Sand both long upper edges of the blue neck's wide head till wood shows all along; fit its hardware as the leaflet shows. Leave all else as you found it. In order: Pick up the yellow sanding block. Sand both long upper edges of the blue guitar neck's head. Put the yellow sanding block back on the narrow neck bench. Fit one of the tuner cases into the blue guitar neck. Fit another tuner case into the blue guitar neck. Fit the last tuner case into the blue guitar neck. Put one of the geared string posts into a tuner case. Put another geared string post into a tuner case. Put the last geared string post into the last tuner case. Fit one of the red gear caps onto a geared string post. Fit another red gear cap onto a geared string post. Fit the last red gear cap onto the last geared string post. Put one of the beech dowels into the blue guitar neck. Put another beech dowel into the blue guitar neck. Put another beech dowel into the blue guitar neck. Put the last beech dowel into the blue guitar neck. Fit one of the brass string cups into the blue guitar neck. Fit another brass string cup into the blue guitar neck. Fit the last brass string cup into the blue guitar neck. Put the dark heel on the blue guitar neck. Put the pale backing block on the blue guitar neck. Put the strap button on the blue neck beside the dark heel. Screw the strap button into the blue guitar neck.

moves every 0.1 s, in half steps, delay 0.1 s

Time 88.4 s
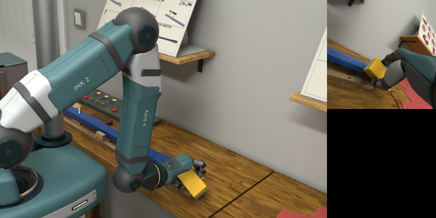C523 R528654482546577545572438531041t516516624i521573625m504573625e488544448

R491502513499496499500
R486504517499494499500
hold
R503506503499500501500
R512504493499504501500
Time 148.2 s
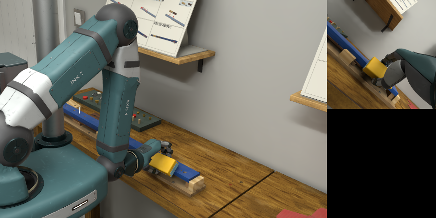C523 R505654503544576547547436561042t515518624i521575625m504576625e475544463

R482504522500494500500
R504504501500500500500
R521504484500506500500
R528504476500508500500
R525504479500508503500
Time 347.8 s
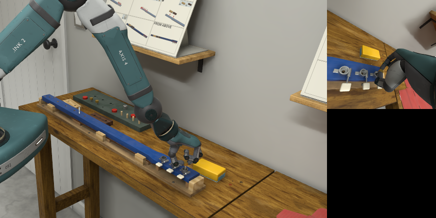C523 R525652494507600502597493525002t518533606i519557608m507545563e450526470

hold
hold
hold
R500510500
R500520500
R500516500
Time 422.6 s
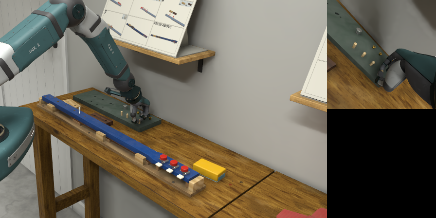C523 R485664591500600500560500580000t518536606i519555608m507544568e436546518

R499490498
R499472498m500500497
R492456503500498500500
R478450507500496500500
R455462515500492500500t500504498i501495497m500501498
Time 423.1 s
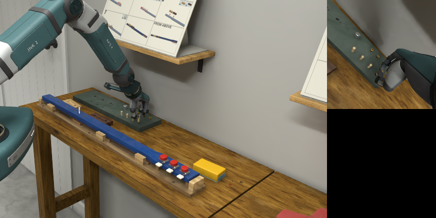C523 R483655592500600500559500581000t518536606i519554608m507544564e433541516

R424480526500486500500
R404492532500482500500
R394496536500480500500
R394490536500480500500
R394486536500480500500
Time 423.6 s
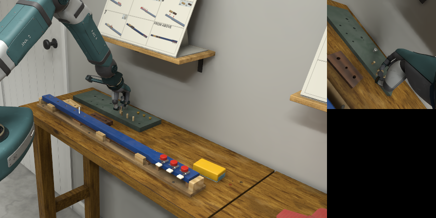C523 R459653600500600500545500589000t518536606i519554608m507545563e423536518

R397474537500480500500
R401464535498482501500
R401460535498482501500
R399464536501482502500
R396478535500480500500
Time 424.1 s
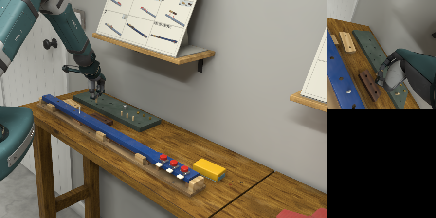C523 R434644609500600500529500596000t518536606i519554608m507545563e411531519

R394494536500480500500
R393508535500480500500
R393516535501482502500
R398514534501482502500
R402510533500482500500
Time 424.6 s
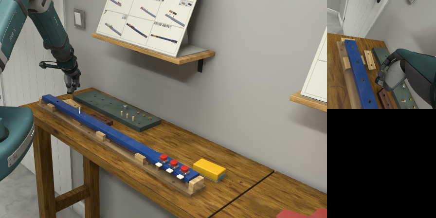C523 R411646616500600500514500599000t518536606i519554608m507545563e401534523

R421512526500486500500
R450522511500492500500
R476524504
R491514501
hold
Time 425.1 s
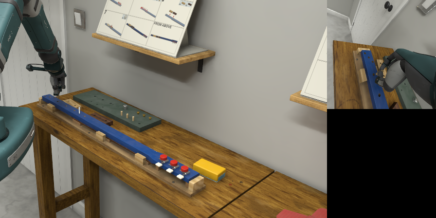C523 R399651620500600500507500600000t518536606i519554608m507545563e397537527

hold
R499498498500500500500
hold
hold
R500502500504500499500
R499506498506498498500
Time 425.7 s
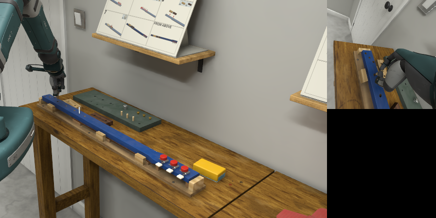C523 R399651620500600502507498600000t518536606i519554608m507545563e397537527

R499510498506498498500
R499512498506498498500
R500512500
R499512498
R499508498
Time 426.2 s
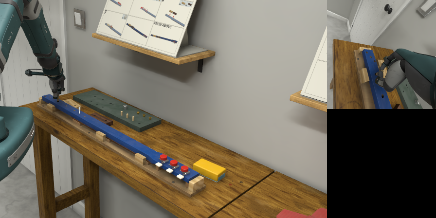C523 R399654620501600505505495600000t518536606i519554608m507545563e397538528

hold
R500500500
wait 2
R500502500
R500504500
R500504500
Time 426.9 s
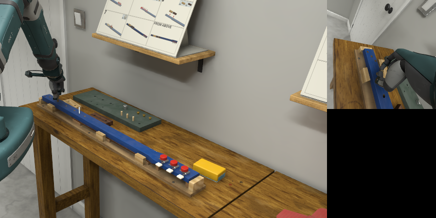C523 R399655620501600505505495600000t518536606i519554608m507545563e397539528

hold
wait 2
R500508500
R500514500
hold
R500502500
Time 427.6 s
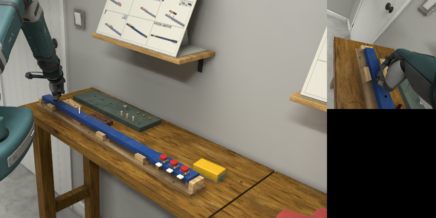C523 R399657620501600505505495600000t518536606i519554608m507545563e397540529

hold
hold
Rt501503499i501496497
Rt500501500i500499499
Rt500499500i500501500
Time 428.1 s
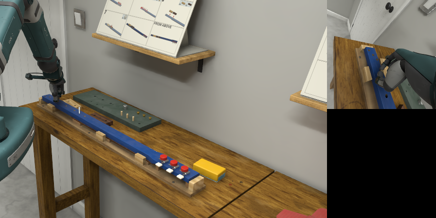C523 R399657620501600505505495600000t518535606i519554608m507545563e397540529

Rt500497500i500503500
Rt500495500i500505500
hold
Rt500499500i499505500m500499504
Rt500501500m500498507
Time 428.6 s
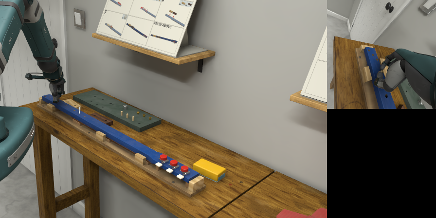C523 R399657620501600505505495600006t518531606i519559608m507545563e397540529

R500496500m500498508
R500482500m499500506
R508466497t500499500i500502500m499501504
R537468487500506500500m500501503
R571482477500512500500m500500502
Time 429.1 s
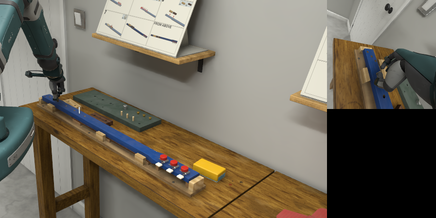C523 R401652619501600505507495600006t518531606i518563608m506544573e398537527

R594492472498518501500
R602494469498520501500
R603488468498520501500
R605484467497520499500
R605498467497520499500
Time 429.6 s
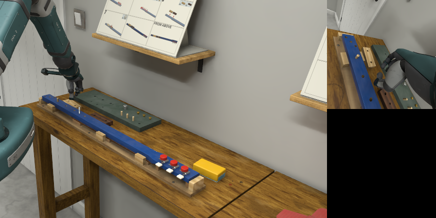C523 R426649612501600503524496597007t518531606i518563608m506543574e408533522

R604516469498520501500
R600534470498520501500
R600538470497518499500
R603532468497518499500
R606518468500520500500
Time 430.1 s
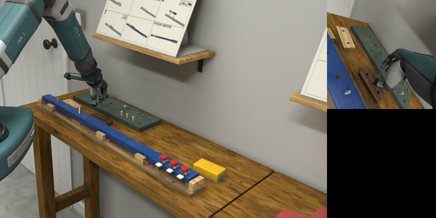C523 R448655605501600501538498592007t518531606i518563608m506543574e419538522

R608508467500520500500
R607506465498520501500
R602506466498518501500
R591506471500516500500
R563508480500510500500
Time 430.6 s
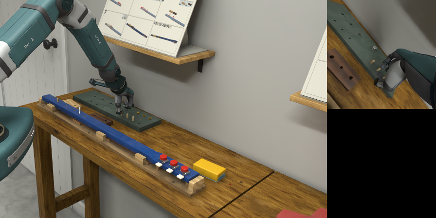C523 R474658597500600500553500585007t518531606i518563608m506543574e431542519

R535510491
R512506497500502500500
hold
hold
R502500499
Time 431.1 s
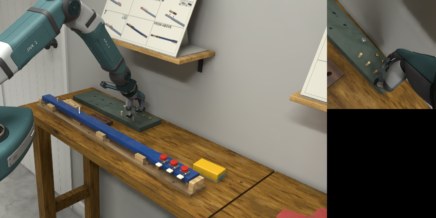C523 R480659595500600500557500582007t518531606i518563608m506543574e433543519

R500502500
R494508506500498500500
R489516509500496500500
R492522506
R497522502
hold
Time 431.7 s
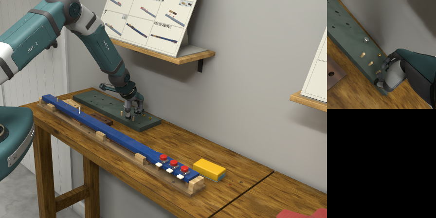C523 R479663597500600500555500583007t518531606i518563608m506543574e433546521

hold
hold
R499500498t500505500i500495500
hold
R500500500i500495499
Ri501494499
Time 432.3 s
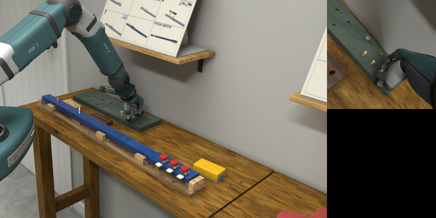C523 R479664597500600500555500583001t518535606i518560608m506543574e433546521

Ri501495500
Rt500496500i501495500
Rt500499499i500500499
Rt501502498i500499498m500500498
Rt501505498m500500497
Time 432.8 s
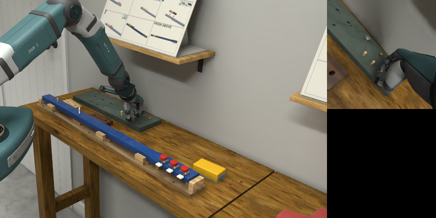C523 R479664597500600500555500583000t518534606i519555607m506543574e433546521

Ri500497499m500500497
Rm500500497
Rt500503499m500500497
Ri501496499m500500497
R500490500t500504499m500500497
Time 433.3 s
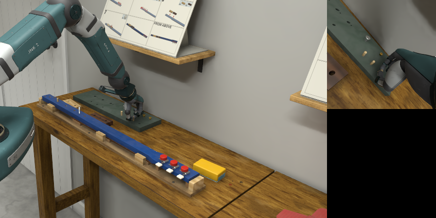C523 R479664597500600500555500583000t518536605i519555607m506543569e433546521

R500472500m500500497
R490456499500498500500m500500497
R477452501500496500500
R451462509500492500500i500496498m500501497
R421478514500486500500
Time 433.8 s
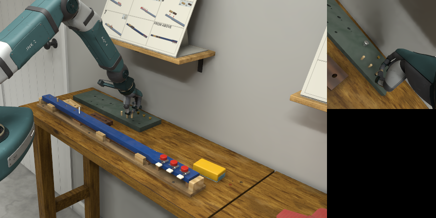C523 R476655597500600500554499584000t518536606i519555608m506544565e429540518

R398486520500482500500
R392482518500482500500
R393470520500482500500
R395460519498482501500
R395460519498482501500
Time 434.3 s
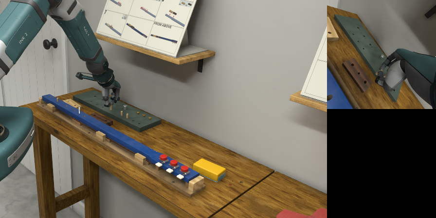C523 R449648602501600500539499592000t518536606i519555608m506544563e417532518

R393468520498480501500
R391480520500480500500
R389492521500480500500
R391506520500480500500
R398516520500482500500
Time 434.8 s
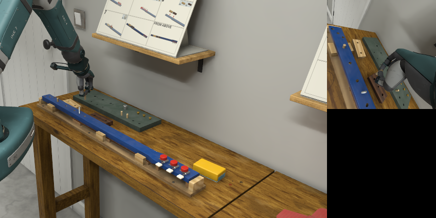C523 R425644606501600500524500597000t518536606i519555608m506544563e406528518

R419528515500486500500
R449534507500492500500
R475528502
hold
R496502501500500500500
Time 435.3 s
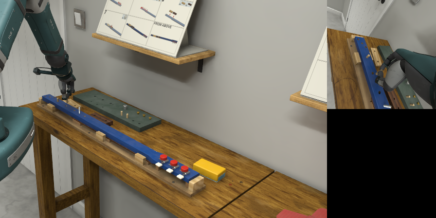C523 R411651608500600500515500599000t518536606i519555608m506544563e401532522

hold
hold
R498502501503500501500
R497506502506502501500
R496510501508502502500i501495497m500501500
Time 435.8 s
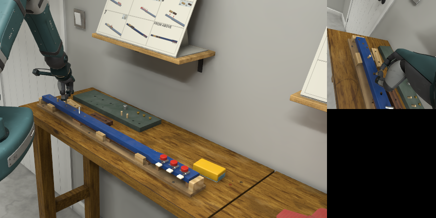C523 R410651609500600502515498599000t518536606i519555608m506544563e401532522

R497510502507502500500
R498512501
R498514501
R499510498
hold
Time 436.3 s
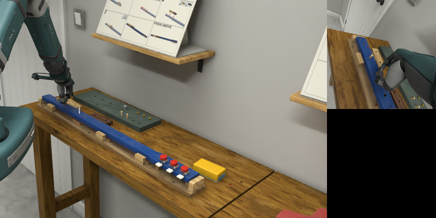C523 R410654609500600505516495599000t518536606i519555608m506545563e401534524

hold
hold
R500510500
R500518500
R500514500
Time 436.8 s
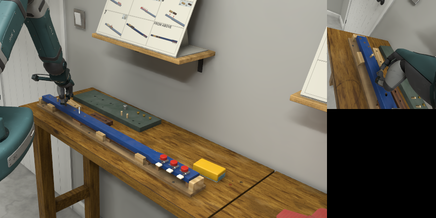C523 R410656609500600505516495599000t518536606i519555608m506545563e401535524

R500506500
hold
hold
Rt501503499i501496498
Rt500501500i500499500
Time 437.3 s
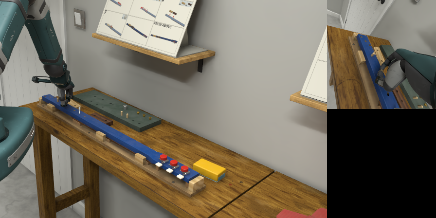C523 R410657609500600505516495599000t518536606i519555608m506545563e401535525

Rt500499500i500501500
Rt500496501i500503500
Rt500495501i499504500
Ri499504500
Rt500500499i499504500m500499504
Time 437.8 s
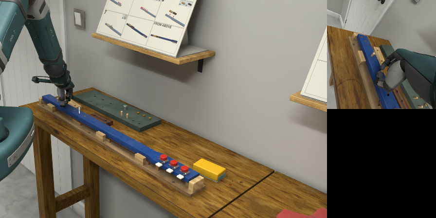C523 R410657609500600505516495599006t518531607i518559608m506545563e401535525

Rt500501499m500500506
R500496500m500500506
R500480500m500500506
R506464498t500498500i500502499m500500502
R539464494500508500500m500500502
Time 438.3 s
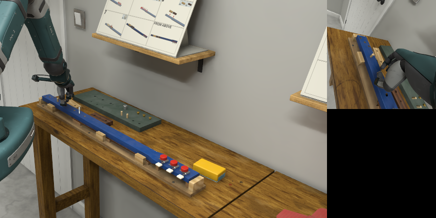C523 R411652609500600505516495599006t518532606i518562608m506545571e401533523

R574474489498514501500i500501500m500500502
R599482487497518499500
R608484486497518499500
R610494485497520499500m500499501
R610510485497520499500
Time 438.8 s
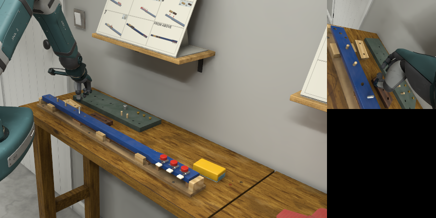C523 R433648606500600503530497595008t518531606i518563608m506544573e410531519

R608528486497518499500m500499501
R607540487499518498500m500500501
R607538484500518500500
R609530483498518501500
R606518483497518499500
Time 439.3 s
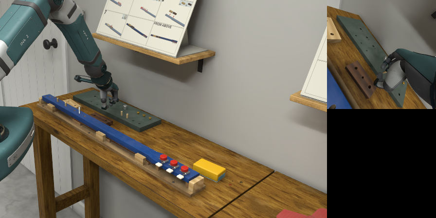C523 R459657603500600501545499589007t518531606i518563608m506544574e423539521

R598512485497514499500
R568510491499510498500
R537510497
hold
R504502499
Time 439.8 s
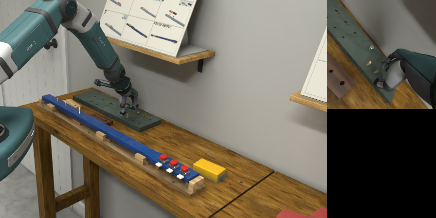C523 R474659602500600500552500586007t518531606i518563608m506544574e430544521

hold
hold
R495508503
R490516507500498500500
R492522506
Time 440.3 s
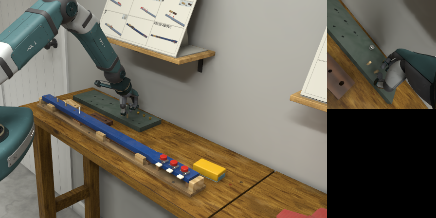C523 R473661602500600500551500586007t518531606i518563608m506544574e430546522

R497520502
R500514500
hold
hold
Rt500505500i501495500
hold
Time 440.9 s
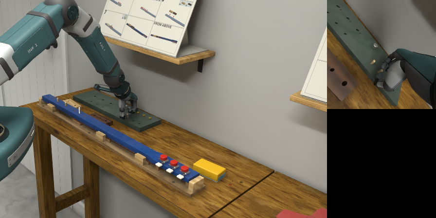C523 R473664603500600500551500586006t518531606i518562608m506544574e430548523

Ri500495500
Ri500495500
Rt500501500i500495500
Rt500501500i501495499
Rt500499500i500499499
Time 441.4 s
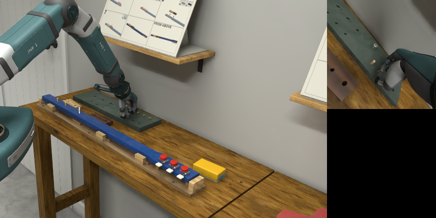C523 R473664603500600500551500586000t518535606i519556609m506544574e430548523

Rt500501498i500498497m500500498
Rt501503498i501497498m500500497
Rt501504498i501496498m500500497
Rm500500497
Rm500500497
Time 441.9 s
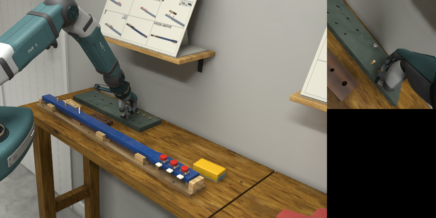C523 R473664603500600500551500586000t518536605i519555607m507544571e430548523

Rm500500497
R499496498m500500497
R499480498m500500497
R497462499
R484452498500498500500m500500497
